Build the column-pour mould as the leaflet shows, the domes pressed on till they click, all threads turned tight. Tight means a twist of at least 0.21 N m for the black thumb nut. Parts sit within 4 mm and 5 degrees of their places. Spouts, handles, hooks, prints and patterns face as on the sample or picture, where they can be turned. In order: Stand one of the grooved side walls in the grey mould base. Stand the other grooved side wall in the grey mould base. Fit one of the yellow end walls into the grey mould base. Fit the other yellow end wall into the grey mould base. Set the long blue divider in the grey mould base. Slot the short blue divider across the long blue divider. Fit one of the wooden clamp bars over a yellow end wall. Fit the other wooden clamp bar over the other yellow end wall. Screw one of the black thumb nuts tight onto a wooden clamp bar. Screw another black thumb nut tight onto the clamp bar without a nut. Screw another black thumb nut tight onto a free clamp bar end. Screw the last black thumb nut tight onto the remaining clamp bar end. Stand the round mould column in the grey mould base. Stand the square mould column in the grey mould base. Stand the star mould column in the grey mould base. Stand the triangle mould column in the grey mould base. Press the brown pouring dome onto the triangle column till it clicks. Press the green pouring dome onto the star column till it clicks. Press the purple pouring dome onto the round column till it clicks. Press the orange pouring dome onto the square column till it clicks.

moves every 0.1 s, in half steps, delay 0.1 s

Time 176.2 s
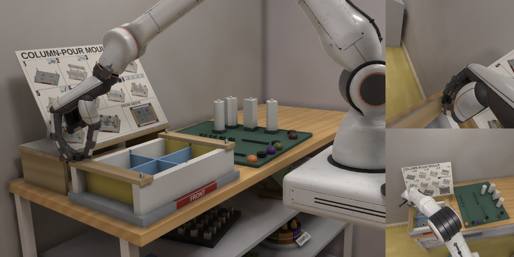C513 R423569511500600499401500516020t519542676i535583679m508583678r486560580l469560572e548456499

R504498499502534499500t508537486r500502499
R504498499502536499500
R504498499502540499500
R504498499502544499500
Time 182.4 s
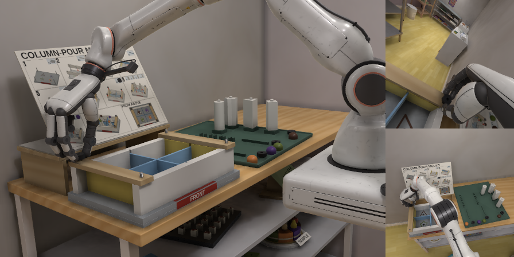C513 R423570511501600499423500436021t518542676i534584678m509585678r486557587l470557579e539465509

R503496500501564502500t509532489i497485494m499483492r499501496l500500497
R503496500503556500500t510526492i497489496m500486494r500501496l500500497
R502496503503548500500t511524493r500501496l500501497
R502496503503544500500t512529490i496487495m500483492l500501497
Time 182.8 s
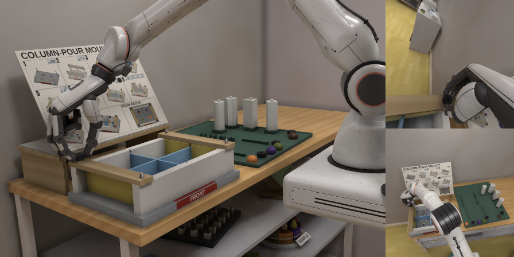C513 R424570511501600499403500476019t515543675i535583677m508584678r486558583l470558575e545459504

R502496503503540500500t513533488i496485494m499481491r499502498
R504496502503536500500t513534488l500501499
R504496502501534502500t514534488i496484494r499502499l500501499
R502496503500534500500m499480491r500502499
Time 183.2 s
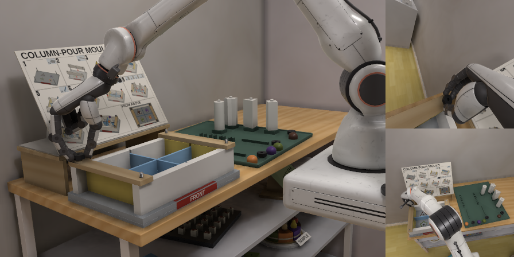C513 R424570510500600500400500504018t515544675i534583677m508585678r486559580l469559573e548456500

R502496503502534499500t515534488
R502498503502536499500
R502498503500536500500
R503496505500536500500t516535487m500480490
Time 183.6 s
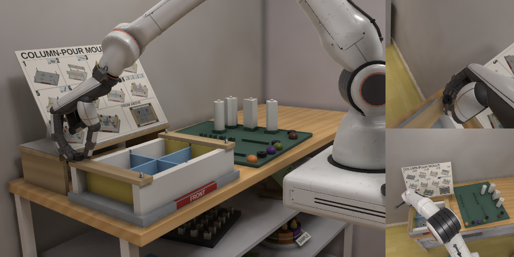C513 R423570510500600500404500527018t515544675i534582677m507584678r486561579l469560572e548456497

R503496505502526499500
Rt518535487
hold
hold
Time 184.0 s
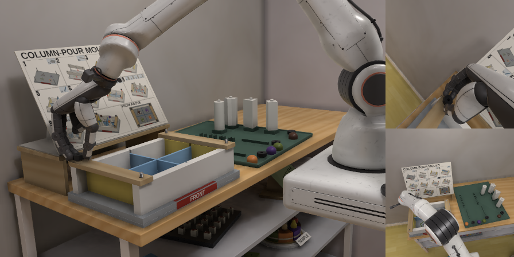C513 R423570510500600500408500538018t515544675i535581677m508585678r486561579l469560572e548456496

Rt512522494i497491497m500487495
Rt502504499i499498499m500498499
Rt500499500i500501500m500501500
Rt500499500i500502500m500501500
Rt501499500i500502500m500501500
Rt501498500m500503500
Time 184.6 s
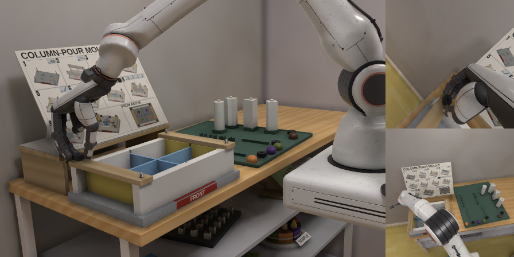C513 R423569511500600500408500540024t515541676i535585678m508586679r486561579l469560572e548456496

Rt502494500i499508500m500509500r500498503l501498503
Rt505491500i500514499m500511499r500499505l500498505
Rt505494501i499514500r500495507l501497508
Rt504499501i499506501m501504500r500498508l500499505
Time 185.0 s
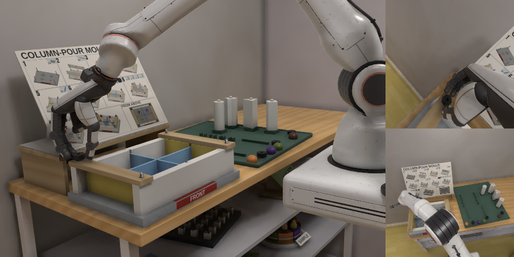C513 R424569511500600500408500540043t519533676i535598677m508597678r486559584l469557577e547456496

R503496500m501501500r500500506l500500504
R503488500r500501505l501500502
R506480501r500500503l501500502
R512472506500504500500t501500500r500500503l501500502
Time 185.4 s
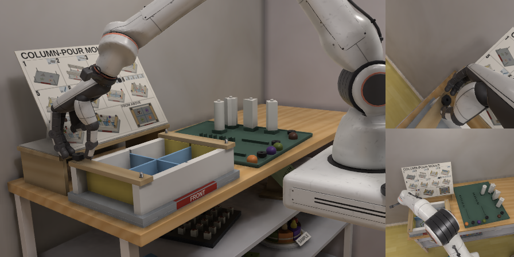C513 R424567511500600500408500540042t521535677i534598678m509598678r486558592l469557581e548456496

R520470515500506500500r500499502l500500502
R533466526498508501500
R547470538500512500500l500499501
R559474549500518500500l501499501
